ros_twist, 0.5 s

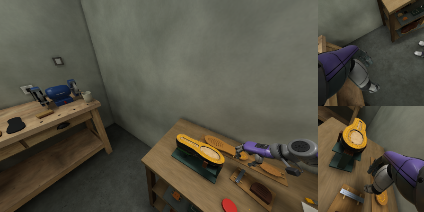R 365 -472 140, 6 -2 -100, 89 46 5, 34, tips 15 22 124, 24 71 126, 6 71 125, -10 40 66. L 339 545 318, -36 23 -91, -76 49 43, 60, tips 15 -9 124, 24 -84 125, 7 -84 125, -10 -40 66. Base. Camera 107 -11 647, 85 -10 -52, -12 -99 0

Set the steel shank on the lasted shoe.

right_twist: {linear: {x: -0.023, y: -0.038, z: -0.149}, angular: {x: 0.05, y: 0.11, z: 0.09}}
right_gripper: {position: 0.034}
right_thumb: {thumb_x: 0.000, thumb_y: 0.000, thumb_z: 0.000}
right_index: {index_x: 0.000, index_y: 0.000, index_z: 0.000}
right_middle: {middle_x: 0.000, middle_y: 0.000, middle_z: 0.000}
right_ring: {ring_x: 0.000, ring_y: 0.000, ring_z: 0.000}
left_twist: {linear: {x: 0.000, y: 0.000, z: 0.000}, angular: {x: 0.00, y: 0.00, z: 0.00}}
left_gripper: {position: 0.060}
left_thumb: {thumb_x: 0.000, thumb_y: 0.000, thumb_z: 0.000}
left_index: {index_x: 0.000, index_y: 0.000, index_z: 0.000}
left_middle: {middle_x: 0.000, middle_y: 0.000, middle_z: 0.000}
left_ring: {ring_x: 0.000, ring_y: 0.000, ring_z: 0.000}
cmd_vel: {linear: {x: 0.000, y: 0.000}, angular: {z: 0.000}}
